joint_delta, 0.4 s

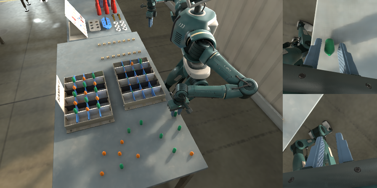R joints 117 97 -105 138 -83 101 64, 267 -358 171, 0 0 -100, -38 -93 0, 24. L joints 105 130 -122 137 -112 83 -65, 168 440 26, 0 0 -100, 97 25 0, 32. Torso joints 411. Base. Camera 398 1015 898, -3 -65 -76, -100 4 0

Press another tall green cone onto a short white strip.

L505498474492483484501468 B500500500
